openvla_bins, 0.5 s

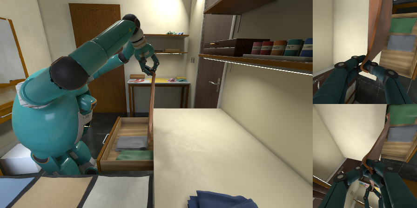R -17 -165 714, 35 60 72, -93 32 18, 0, tips 0 -1 144, 12 7 147, -12 -3 143. L -25 -230 933, 40 89 23, -91 40 5, 0, tips 0 6 145, 12 -4 147, -12 -3 146. Base. Camera 1347, 1 -93 -36

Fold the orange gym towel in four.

124 131 126 125 117 120 0 128 128 128 128 128 128 128 128 128 126 120 123 138 135 132 1 128 128 128 128 128 128 128 128 128 128 128 128
